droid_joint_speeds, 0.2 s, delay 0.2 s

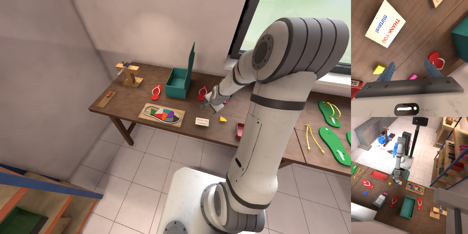R joints -12 25 123 -2 8 -126, 570 109 81, 40 8 -91, 58 75 32, 80. Torso joints 442. Base. Camera -6 171 685, 58 17 -80, 28 -96 0

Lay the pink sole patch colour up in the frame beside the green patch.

[0.21, 0.38, -0.63, -0.44, 0.21, -0.56, 0.27, 0.000, 0.000, 0.000, 0.00]
